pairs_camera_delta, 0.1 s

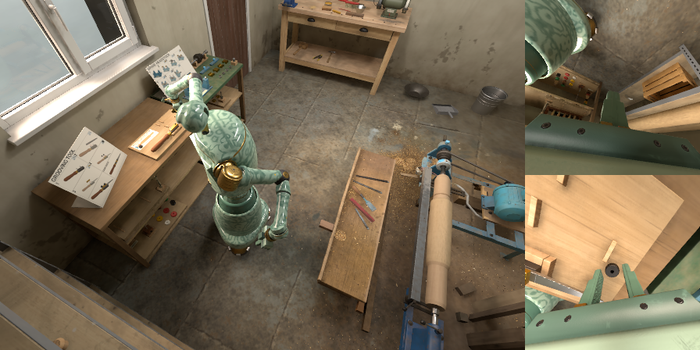R -641 -473 1933, 1 60 80, -27 -77 58, 35. L -24 375 1361, -51 51 69, -4 79 -61, 0. Base. Camera 2059, 0 -60 -80

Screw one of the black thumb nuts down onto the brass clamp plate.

R: position x=+0 y=+5 z=+7 rotation rx=-0.1 ry=+0.4 rz=+0.6 | L: position x=+0 y=+0 z=+0 | base forward=+0 left=+0 turn_left=+0.0
